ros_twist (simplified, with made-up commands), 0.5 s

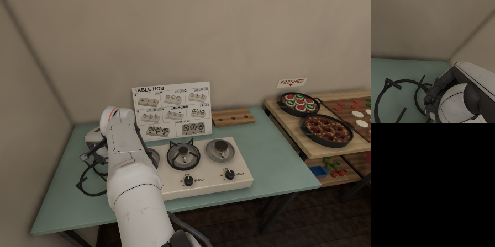R 506 198 172, 0 4 -100, 75 66 3, 0, tips 22 55 176, 35 76 178, 10 76 177, -14 59 80, -31 59 73. Base. Camera 9 -21 762, 73 -15 -67, -21 -98 0

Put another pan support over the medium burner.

twist: {linear: {x: 0.074, y: -0.211, z: 0.044}, angular: {x: 0.10, y: 0.04, z: -0.02}}
gripper: {position: 0.000}
thumb: {thumb_x: 0.000, thumb_y: 0.000, thumb_z: 0.000}
index: {index_x: 0.000, index_y: 0.000, index_z: 0.000}
middle: {middle_x: 0.000, middle_y: 0.000, middle_z: 0.000}
ring: {ring_x: -0.002, ring_y: 0.003, ring_z: -0.002}
little: {little_x: 0.000, little_y: 0.000, little_z: 0.000}
cmd_vel: {linear: {x: 0.000, y: 0.000}, angular: {z: 0.000}}
